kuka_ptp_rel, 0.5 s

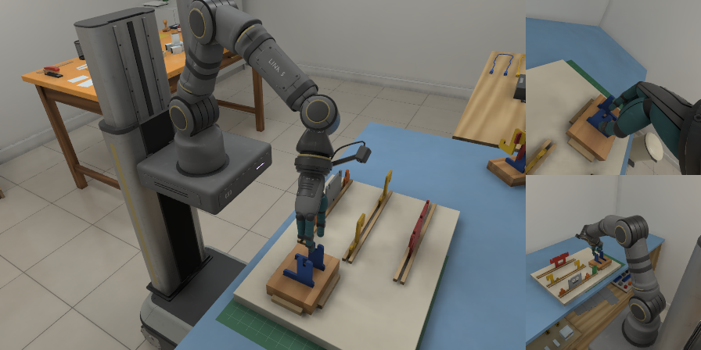R joints 7 20 -7 100 -44 49 104, 504 -200 114, 17 -2 -99, 5 -100 3, 16, tips 13 19 105, 13 60 106, 6 37 60. Torso joints 465. Base. Camera 707 -646 586, -47 68 -56, 84 54 -5

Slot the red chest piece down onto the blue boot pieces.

PTP_REL {A1 1.46, A2 -1.40, A3 4.20, A4 -1.44, A5 2.11, A6 -6.76, A7 -18.13}
GRIP(16.1)
SET_index({index_x 0.2, index_y -1.0, index_z -0.5})
SET_middle({middle_x 0.0, middle_y -0.2, middle_z 1.5})
